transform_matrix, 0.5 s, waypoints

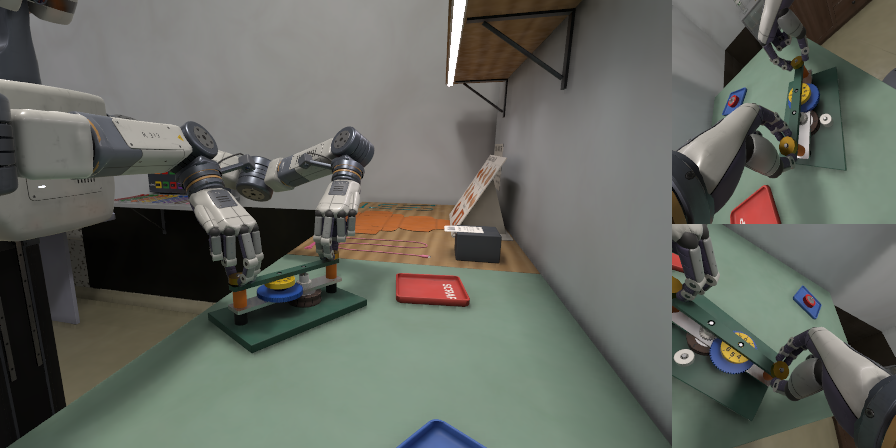R 512 -72 922, 0 0 -100, 86 -51 0, 26, tips 15 25 125, 24 66 126, 6 67 126, -10 41 66, -22 39 60. L 627 89 922, 0 0 -100, 11 99 0, 28, tips 16 -25 124, 24 -67 125, 7 -68 125, -10 -40 66, -21 -39 60. Base. Camera 781 -603 1121, -20 96 -20, 98 20 0
right matrix: 0.509 0.861 0.000 0.512 0.861 -0.509 0.005 -0.072 0.004 -0.002 -1.000 0.922; gripper: 0.026; thumb: 0.015 0.025 0.125; index: 0.024 0.066 0.126; middle: 0.006 0.067 0.126; ring: -0.010 0.041 0.066; little: -0.022 0.039 0.060
left matrix: -0.994 0.107 0.002 0.627 0.107 0.994 0.000 0.089 -0.002 0.000 -1.000 0.922; gripper: 0.028; thumb: 0.016 -0.025 0.124; index: 0.024 -0.067 0.125; middle: 0.007 -0.068 0.125; ring: -0.010 -0.040 0.066; little: -0.021 -0.039 0.060
base: 0.000 0.000 0.000

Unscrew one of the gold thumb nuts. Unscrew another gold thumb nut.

right matrix: 0.225 0.974 -0.003 0.511 0.974 -0.225 0.003 -0.072 0.002 -0.004 -1.000 0.923; gripper: 0.009; thumb: 0.017 0.048 0.117; index: 0.022 0.054 0.122; middle: 0.005 0.056 0.121; ring: -0.010 0.041 0.062; little: -0.020 0.040 0.056
left matrix: -0.980 -0.198 0.000 0.627 -0.198 0.980 0.001 0.089 0.000 0.001 -1.000 0.921; gripper: 0.009; thumb: 0.017 -0.046 0.119; index: 0.022 -0.055 0.122; middle: 0.005 -0.058 0.122; ring: -0.010 -0.040 0.064; little: -0.021 -0.039 0.057
base: -0.001 0.000 0.000
